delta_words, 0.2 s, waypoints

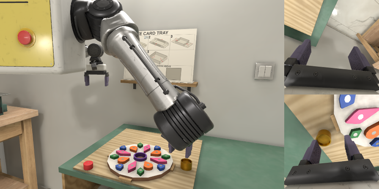R 158 360 712, -1 100 0, -82 -1 57, 60. L -243 124 1010, 0 100 0, -100 0 6, 94. Base. Camera 1290, 0 18 98, 100 -1 0

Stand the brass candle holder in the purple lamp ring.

R right 21 down 11 near 5 cw 1 L right 0
